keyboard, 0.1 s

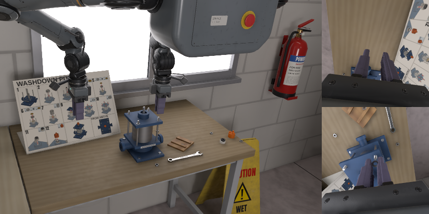R 44 585 1225, 0 100 0, 32 0 -95, 14. L -263 582 1121, 0 100 0, -48 0 88, 28. Base. Camera 1570, 4 42 91, 100 -9 0

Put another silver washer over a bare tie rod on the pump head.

R> f6 x3
